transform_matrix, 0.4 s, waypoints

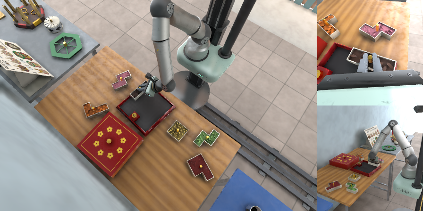R 474 -94 77, 26 -72 -64, -94 -34 0, 12. Base. Camera 835 353 1141, -30 -25 -92, -65 76 0
matrix: 0.220 -0.939 0.264 0.474 -0.603 -0.344 -0.720 -0.094 0.767 -0.001 -0.642 0.077; gripper: 0.012
base: 0.000 0.000 0.000

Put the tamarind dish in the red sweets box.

matrix: 0.220 -0.939 0.264 0.474 -0.603 -0.343 -0.720 -0.094 0.767 -0.001 -0.642 0.067; gripper: 0.000
